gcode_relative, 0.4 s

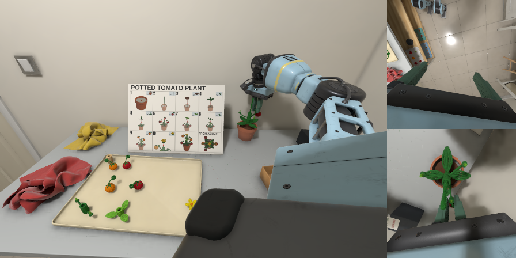R 261 -826 143, -5 -11 -99, 91 -41 0, 13. L 412 339 412, 0 0 -100, 0 100 0, 110. Base. Head -60 32. Camera 175 -78 463, 42 -74 -53, -87 -50 0

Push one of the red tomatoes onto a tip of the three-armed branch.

T1 G91 G1 X0.0 Y0.3 Z-8.4 A0.0 B0.0 C0.0 S0.4
